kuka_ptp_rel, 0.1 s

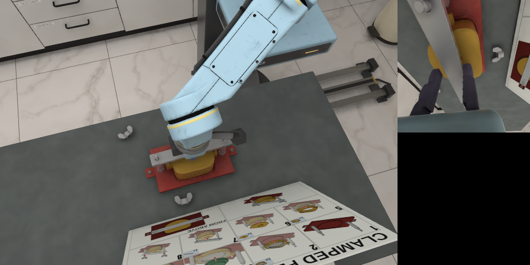R joints 17 40 -38 89 8 70 8, 484 -358 98, 1 0 -100, 100 1 1, 35. Torso joints 501. Camera 688 -409 708, -38 12 -92, 27 96 1

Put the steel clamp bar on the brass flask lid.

PTP_REL {A1 0.79, A2 -1.21, A3 0.73, A4 0.30, A5 -1.45, A6 -0.97, A7 -3.79}
GRIP(50.7)
